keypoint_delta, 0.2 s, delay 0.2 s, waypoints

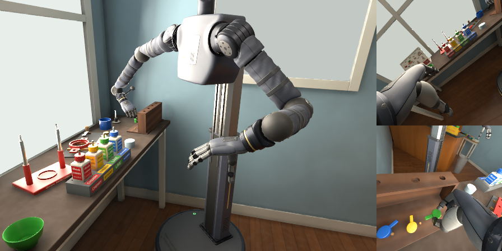R -334 505 1538, 28 94 20, 58 0 -81, 11, tips 15 28 124, 15 64 125, 6 44 63, -10 41 57, -22 41 52. L 81 347 603, -25 97 8, 92 26 -29, 96, tips 15 12 123, 21 -106 124, 4 -106 125, -13 -107 122, -28 -104 102. Base. Camera 1362, 1 33 94, 100 -4 0

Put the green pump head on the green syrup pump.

R476453460514500482496500497t501511497i502488497m500501499r500502499l500501499 L500500500501500500500501499 B500500500
